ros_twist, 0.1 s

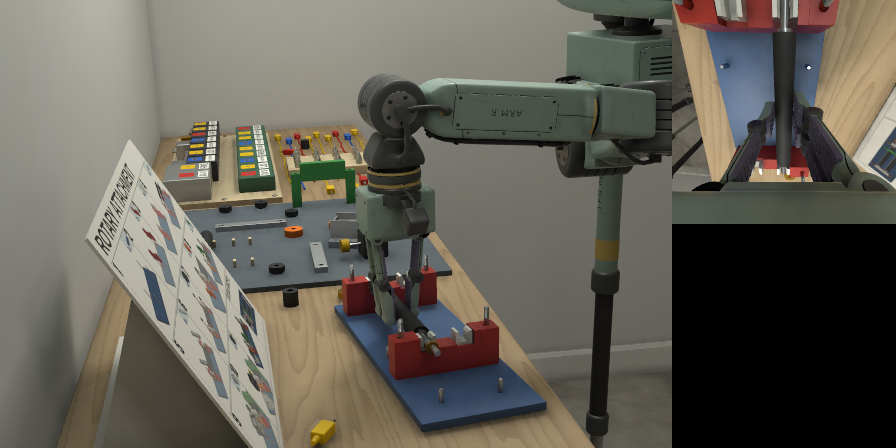R 700 332 58, 0 0 -100, 100 -2 0, 21. Base. Camera 1058 1336 483, -26 -92 -29, -96 29 -5

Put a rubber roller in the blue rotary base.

twist: {linear: {x: 0.001, y: 0.003, z: -0.006}, angular: {x: 0.02, y: 0.00, z: -0.09}}
gripper: {position: 0.031}
cmd_vel: {linear: {x: 0.000, y: 0.000}, angular: {z: 0.00}}
